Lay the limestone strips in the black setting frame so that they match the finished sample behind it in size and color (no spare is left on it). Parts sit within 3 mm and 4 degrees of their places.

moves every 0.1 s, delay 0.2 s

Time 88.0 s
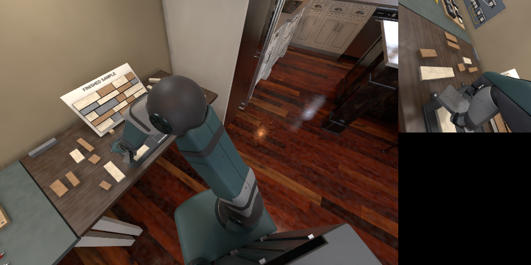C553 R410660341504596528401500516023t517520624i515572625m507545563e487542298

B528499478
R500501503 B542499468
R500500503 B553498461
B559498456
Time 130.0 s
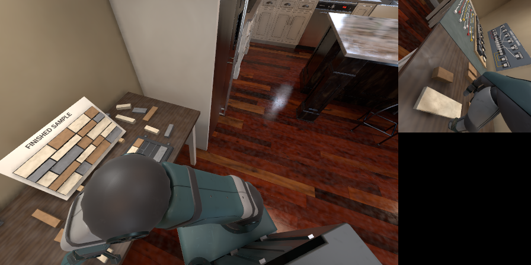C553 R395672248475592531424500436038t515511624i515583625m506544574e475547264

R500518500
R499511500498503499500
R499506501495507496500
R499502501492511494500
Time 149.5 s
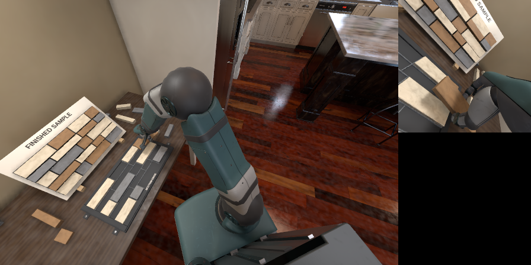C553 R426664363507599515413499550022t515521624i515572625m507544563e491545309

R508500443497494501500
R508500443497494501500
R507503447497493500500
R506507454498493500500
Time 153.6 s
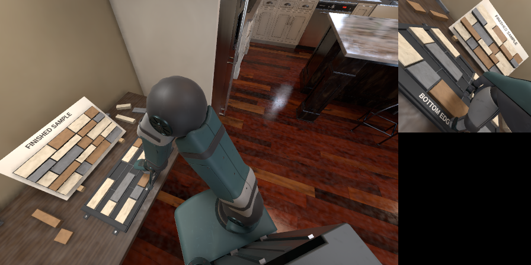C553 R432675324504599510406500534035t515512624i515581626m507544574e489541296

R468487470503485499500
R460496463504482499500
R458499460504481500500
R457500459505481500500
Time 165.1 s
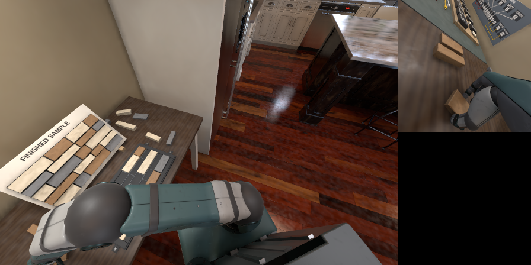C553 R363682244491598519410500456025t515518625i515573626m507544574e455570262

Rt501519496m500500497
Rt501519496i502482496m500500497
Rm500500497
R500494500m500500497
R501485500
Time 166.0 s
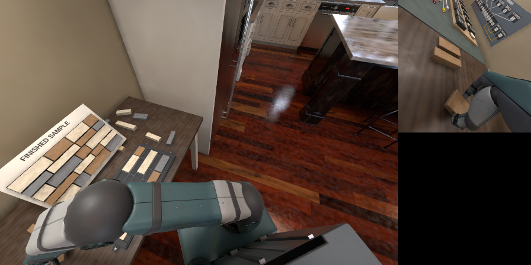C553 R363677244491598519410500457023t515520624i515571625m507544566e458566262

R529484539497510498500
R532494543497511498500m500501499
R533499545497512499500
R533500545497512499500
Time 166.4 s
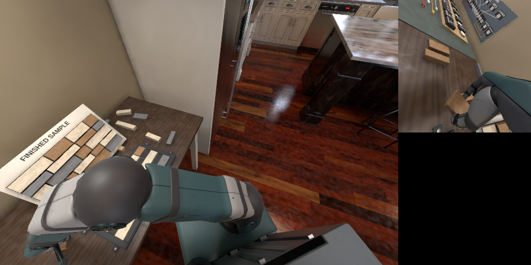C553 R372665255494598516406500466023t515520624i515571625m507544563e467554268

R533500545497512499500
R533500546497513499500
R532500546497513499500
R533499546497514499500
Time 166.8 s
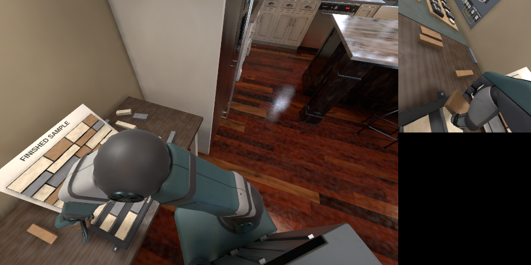C553 R386664273497599513401499483023t515520624i515571625m507545563e475547275

R533500546497514499500
R533500547498515499500
R533500547498515500500
R534499547498516500500
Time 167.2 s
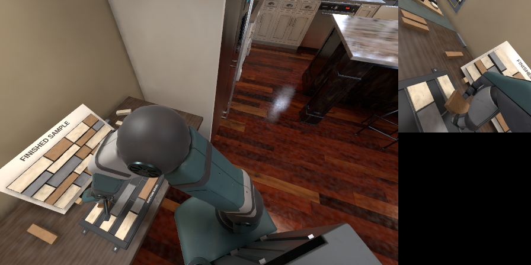C553 R400664291500600508400499503023t515520624i515571625m507545563e482542281

R533503544498515500500
R528508540498514500500
R521514530499511500500
R512519518
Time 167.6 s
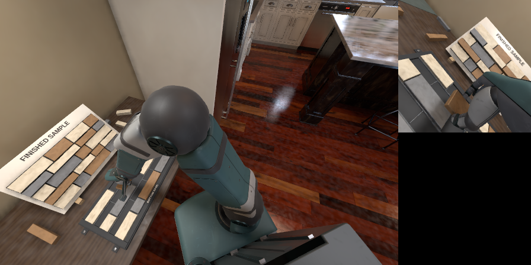C553 R413665308501600504403499525023t515520624i515571625m507545563e488539287

R505518508500502499500
R501509504
hold
hold
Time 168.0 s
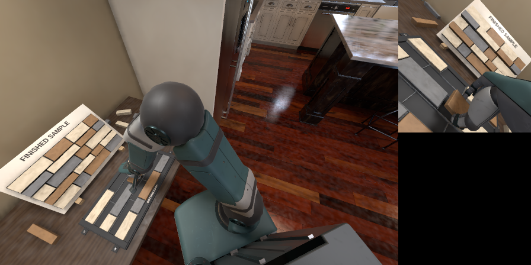C553 R419672316501600503406500535023t515520624i515571625m507545563e486541292

R501500500
R500503501
R500507501501500501500
R500510502
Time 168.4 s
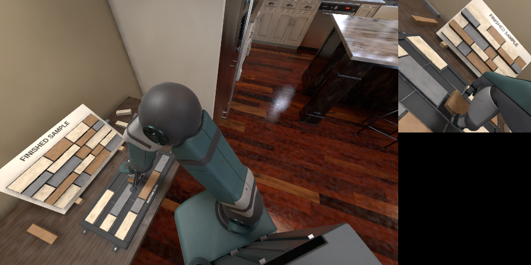C553 R419672317502600503406501535023t515520624i515571625m507545563e485542292

R500510501
R500508500
R500506500
R500505500
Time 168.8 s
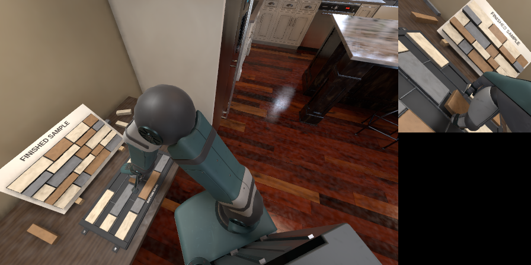C553 R419676317501600503406500535023t515520624i515571625m507545563e482544294

R500505500
R500504500t500510498i501491498
Rt499500500i499500500
Rt500498500i500502500
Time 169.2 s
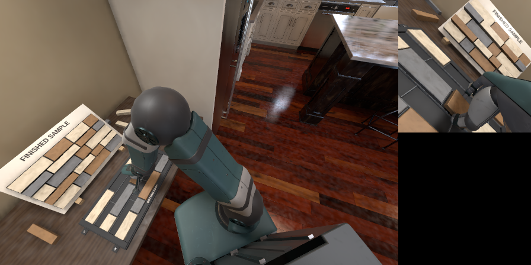C553 R419678317501600503406499535023t515520624i515571625m507545563e480545295

Rt499496500i500504500
Rt500494500i501508500m500499503
Rt500496500i501508500m500499507
Rt500499500i500504500m500498507
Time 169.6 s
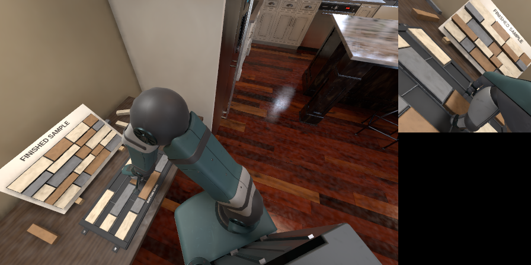C553 R419679317501600503406499535027t515517624i515574626m507545563e480546295

Rm499500506
Ri500499500m499500505
hold
Rm500500502
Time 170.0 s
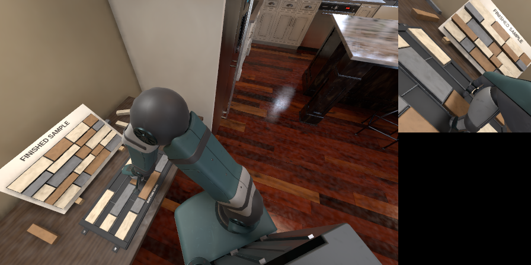C553 R419679317501600503406499535033t515514624i515581626m507543570e480546295

hold
hold
R500491500
R500480501t500505500i500495500
R500471504499502500500
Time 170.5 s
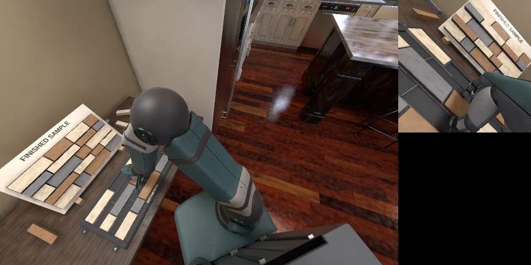C553 R419679317501600503406499535032t515514624i515580626m506543574e480546295

R500468511498505500500t500505500i500494500
R497475524497510501500t500501500i500498500
R495486536496514502500t500505499i500493499m500500499
R494495544495516503500t500502500i500499500m500500501
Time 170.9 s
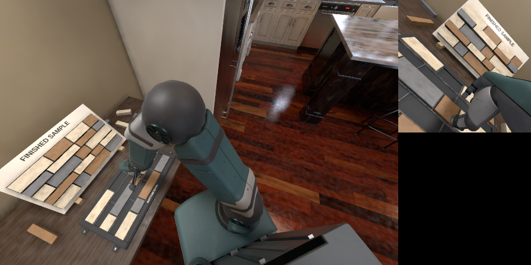C553 R419668319500600502407500538025t515519624i515575626m506543574e488540292

R493498548495517503500t500505500i500494499m500501500
R492499549495517504500t500499500i500502500m500500501
R491500550495517505500t500499500
R490501551495517505500
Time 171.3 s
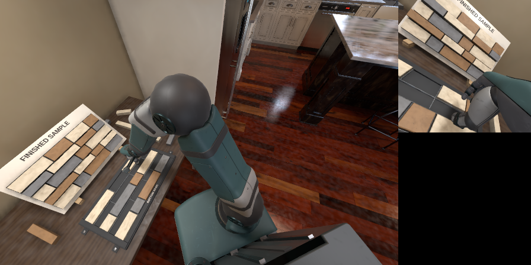C553 R416664335497600495418500557020t515522624i515571625m506543574e489541298

R488500552495517506500
R486500552495517507500
R484500553496516507500
R482501552496515507500
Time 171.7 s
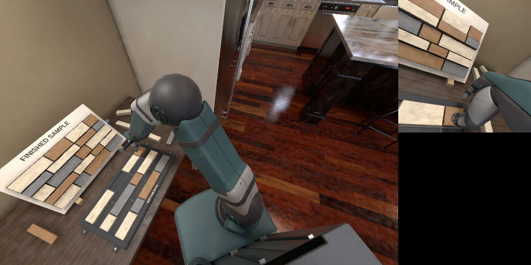C553 R410664356488599489435500576022t515521624i516573625m506543574e485547307

R481501552496515508500
R480501550496515509500
R480500547497514509500
R483500536498510508500
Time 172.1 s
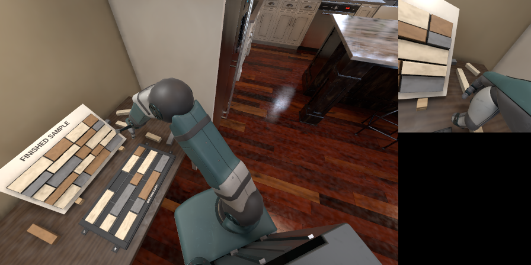C553 R402664377475596486454501589022t515521624i516573625m506543574e481556316

R488500525499507506500
R495500513
hold
hold
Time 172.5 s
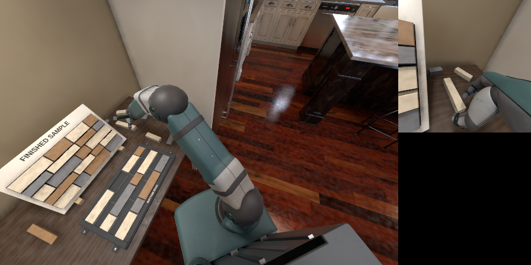C553 R394664392463592487468501595022t515521624i516573625m506543574e477565323

hold
B501500501
B508500501
B521500500
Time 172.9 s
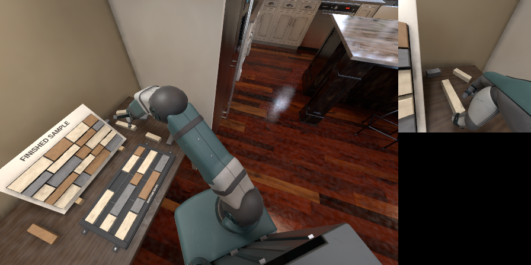C553 R394664393463592488469500595022t515521624i516573625m506543574e477565324

B537500494
B549499487
B557498487
B561498488
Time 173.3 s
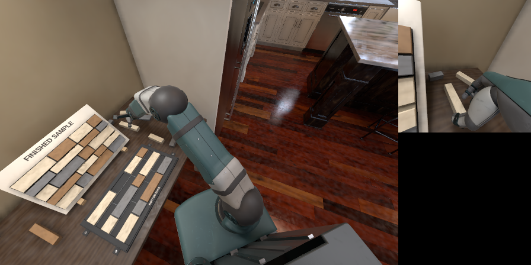C553 R394664394463592488469500595022t515521624i516573625m506543574e477565325

B561497491
R500500501 B556497492
B547497495
B534498498
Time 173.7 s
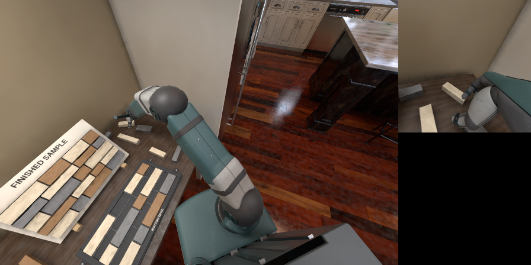C553 R394665393463592488469500595022t515521624i516573625m506543574e477565324

B519498500
hold
hold
hold
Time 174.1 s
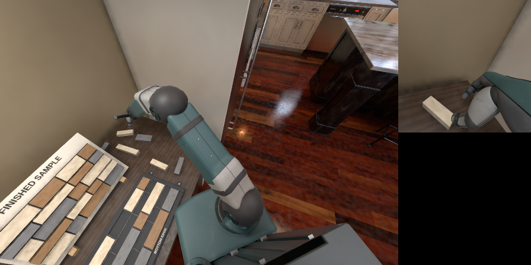C553 R394665393463592488469500595022t515521624i516573625m506543574e477565323

hold
hold
hold
R492508497500500501500 B500500500
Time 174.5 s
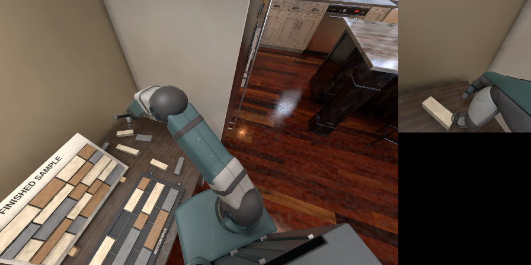C553 R394664394463592488469500595022t515521624i516573625m506543574e477565324

R484516494499500502500
R477523491499500503500
R476525490499500504500
R483524493
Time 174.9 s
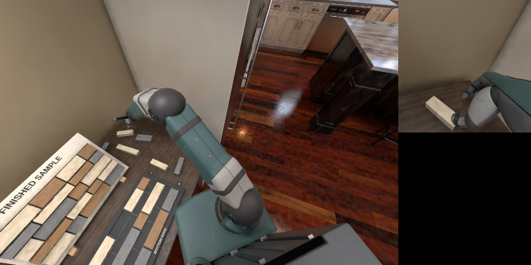C553 R391668392461591487469500595022t515521624i516573625m506543574e475568324

R491519497
R497514499500499500500
R499510499501497498500
R499506500503493493500
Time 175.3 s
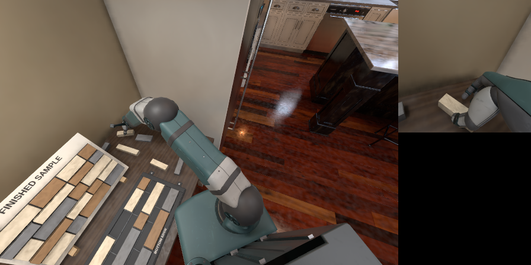C553 R384677390458590486468500595022t515521624i516573625m506543574e470576325

R498502500505488490500
R498499500506486489500
R498498500506485489500
R498499500506485489500
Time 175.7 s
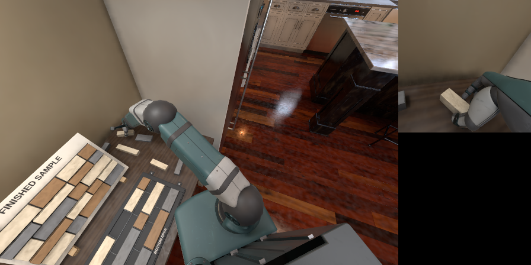C553 R383680389468594486459500591022t515521624i516573625m506543574e468579326

R497499499506485490500
R497499498507485491500
R498499498507484491500
R499500499508484492500
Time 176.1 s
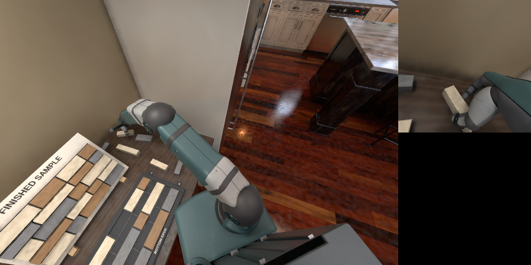C553 R383680389486598490440500580022t515521624i516573625m506543574e467581326

R499500499508484492500
R499500498508484493500
R499500498509484494500
R499500498510485494500
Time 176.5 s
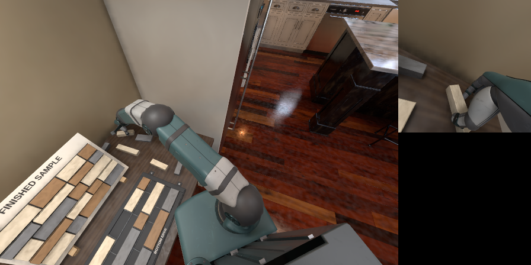C553 R383680389499600500424500564022t516521624i515573625m506543574e466582325

R499500498510485494500i499499500
R499500497510485495500t499500500
R499500497511485495500i500498500
R500500497512485496500
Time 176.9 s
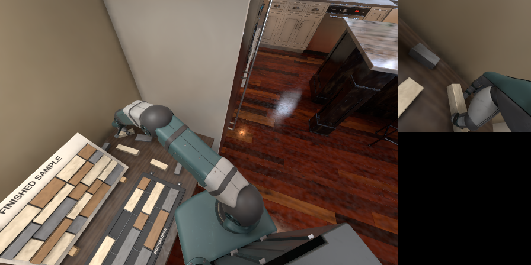C553 R383680389507599514411500545023t516521624i515574625m506543574e465582325

R500500497512485496500
R500500497512486497500i500498500
R500501498511488498500t499501501
R500501499505494499500
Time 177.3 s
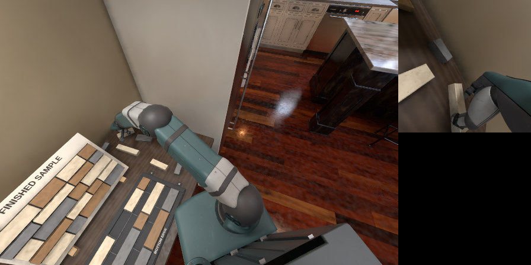C553 R383680389508594532403500525023t515520624i515573625m506543574e465580323

R500500500498502500500
R500500502492509502500t499502500
R500499502489513503500t499502499
R500499502488514503500
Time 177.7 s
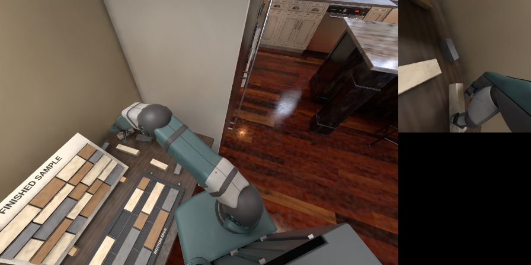C553 R382680389506591540401500516023t515520625i515573626m506543574e465580323

R500499502488515504500i501500500
R500499502488515504500t500499500i500501500
R501499502489515505500t501499500
R501500503490516506500
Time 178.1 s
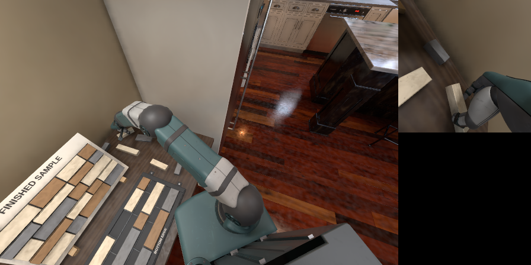C553 R382680389508597523406500535021t514522624i515572626m506543574e465581324

R501500502490516506500
R501500502490516506500
R502500502491515506500
R502500502493513506500
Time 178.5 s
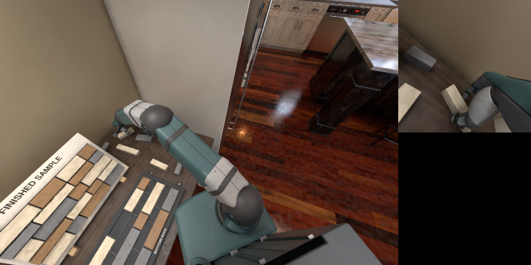C553 R382680389504600506417500556022t515521624i515573626m506543574e466583325

R501499501495511506500
R501500501497507504500
hold
hold
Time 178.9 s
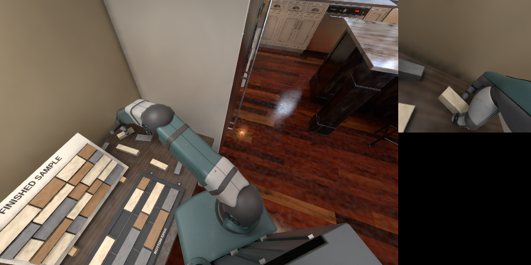C553 R383680389495600495430500571022t515521624i515573626m506543574e466582326

hold
Rt500505500i500494500
hold
Rt500505500i500494500
Rt500504500i500494500
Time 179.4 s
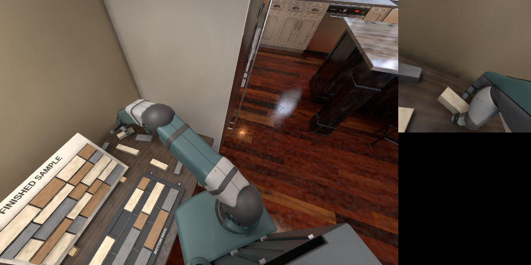C553 R383680389493600494431500573020t515522624i515572626m506543574e467582326

Rt500504500i500494500
Rt500503499i500496499
Rt501509498i502489497m500500498
Rt501516495i502483494m500500497
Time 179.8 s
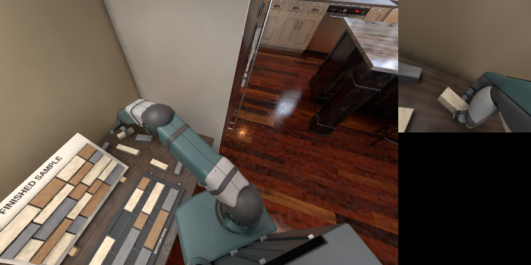C553 R383680389493600494431500572013t515527624i515566626m506543574e467582326

Rt502518495i503482494m500500497
Rt502519494i503481494m500500497
R500498500i503482494m500500497
R500490499m500500497
R501479499t501518495m500500497
R506467495501499499500
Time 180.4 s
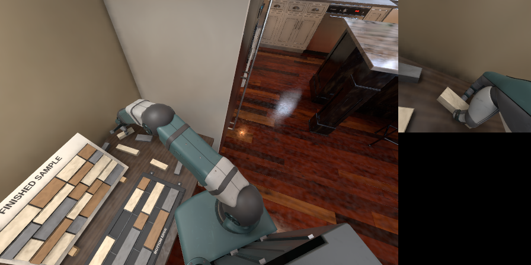C553 R383680389494600494431500572011t516528624i515565625m506543569e467582326

R513462489501497498500m500500497
R523469479503494497500
R532480471504492496500m500500497
R538490466504491495500
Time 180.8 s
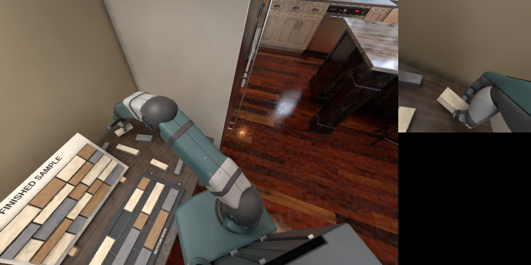C553 R386667386495600496429499570011t515528624i515565625m506544566e470572323

R540494464505490495500
R540497464505490495500m500501499
R540497463505490495500
R540497463505490495500
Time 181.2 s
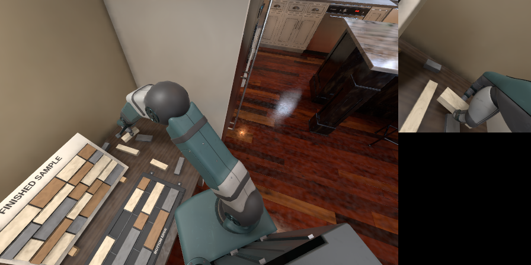C553 R402663372501600503420499560011t515528624i515565625m506544564e479556314

R541497463505490496500
R541497464505490496500
R540497464506490496500
R539497464506490496500
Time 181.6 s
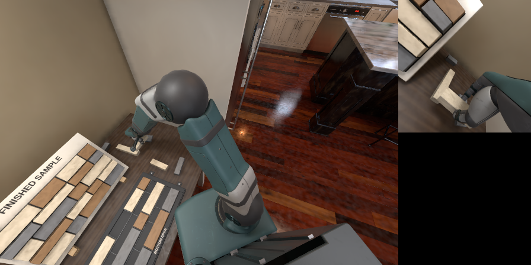C553 R419661358505599512412499548012t515528624i515565625m506544563e489544306

R538497466505491496500
R530498473504493497500
R521499481503495498500
R510500490
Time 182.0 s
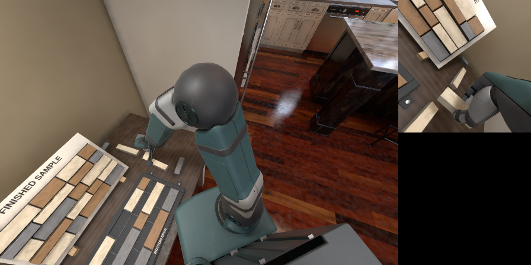C553 R435660344507598521407499536012t515528624i515565625m506544563e499536297

R503499497500499499500
hold
hold
hold
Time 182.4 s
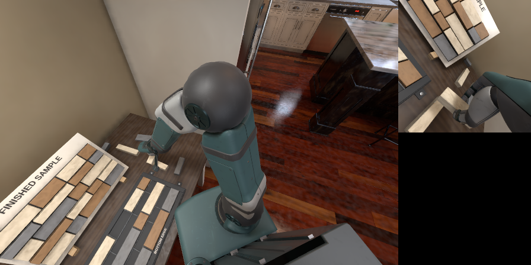C553 R439660340508597523405500532012t515528624i515565625m506544563e503534293

hold
B492500500
B479500500
B463500500
B451500501
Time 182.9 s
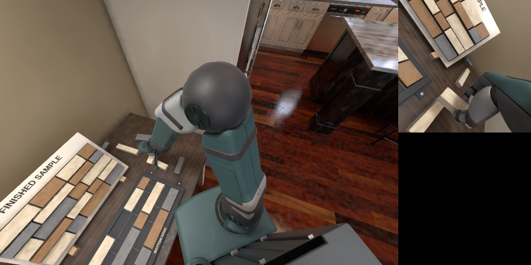C553 R439660340508597523405500532012t515528624i515565625m506544563e503534293

B443500501
B440500501
B440500501
B445500501
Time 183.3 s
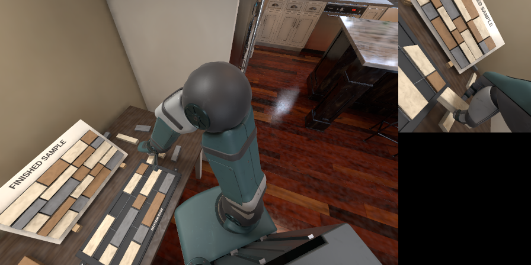C553 R439660340508597523405500532012t515528624i515565625m506544563e502534296

B453500501
B466500501
B481500501
hold
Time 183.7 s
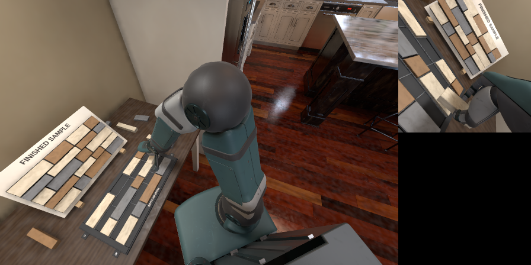C553 R439660341508597523405500532012t515528624i515565625m506544563e502534296

hold
hold
hold
hold
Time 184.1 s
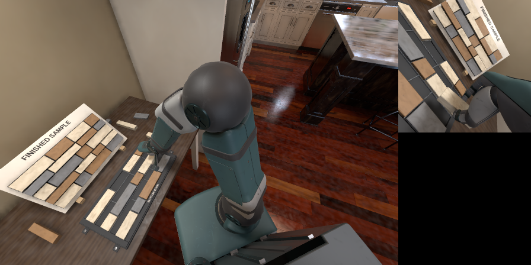C553 R439660340508597523405500532012t515528624i515565625m506544563e503534293

hold
R500507500
R500514500
R500518500
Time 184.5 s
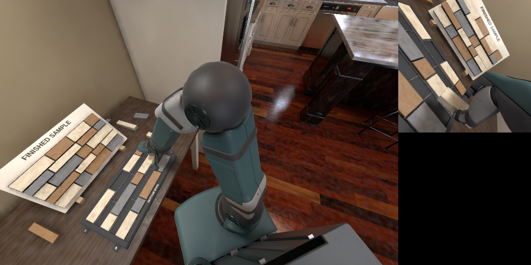C553 R439660340508597523405500532012t515528624i515565625m506544563e503534293

R500515500
R501509500
hold
R500500500
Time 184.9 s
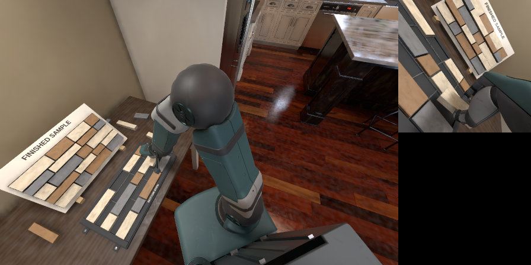C553 R439667340508597523405500532012t515528624i515565625m506544563e498537297

hold
R500500500
R500506501
R499512501
R499514501
R500512500
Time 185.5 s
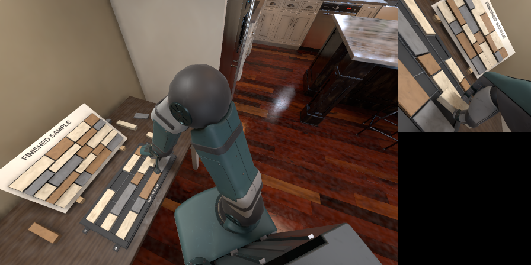C553 R439668341508597523405500532012t515528624i515565625m506544563e496538298

R501510500500501501500
R500510500
R500508500500500500500
R500507500t501514496i502486496
